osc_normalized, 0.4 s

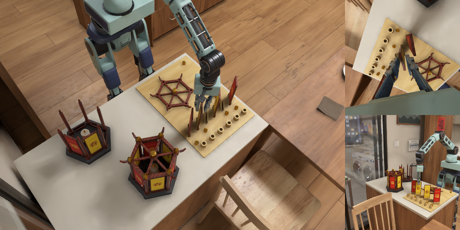R 647 -27 164, 0 0 -100, -70 -71 0, 23. Base. Camera 1043 -599 1190, -37 37 -85, 66 75 4

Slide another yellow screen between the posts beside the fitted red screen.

[-0.003, -0.001, 0.000, 0.000, 0.000, 0.000, 0.99, 0.000, 0.000, 0.000]
